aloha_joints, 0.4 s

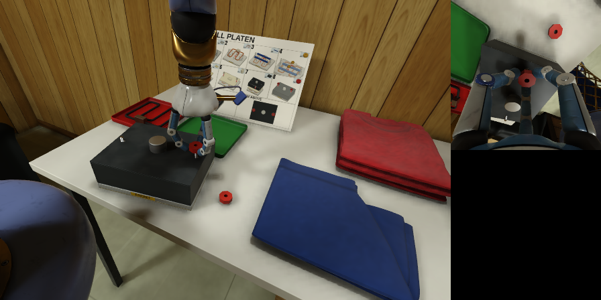R joints 42 38 44 116 -40 42 -155, 469 -52 113, 0 0 -100, -100 -3 0, 25, tips 0 -19 146, 18 10 146, -18 11 146. Torso joints 577. Camera 109 -271 416, 74 30 -60, 42 -90 7
[0.741, 0.666, 0.766, 2.022, -0.701, 0.733, -2.708, 0.18, 0.000, -0.019, 0.146, 0.018, 0.010, 0.146, -0.018, 0.011, 0.146, 0.577]

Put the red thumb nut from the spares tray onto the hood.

[0.729, 0.678, 0.749, 2.026, -0.720, 0.712, -2.692, 0.07, 0.000, -0.008, 0.141, 0.003, 0.002, 0.138, -0.002, 0.002, 0.138, 0.577]
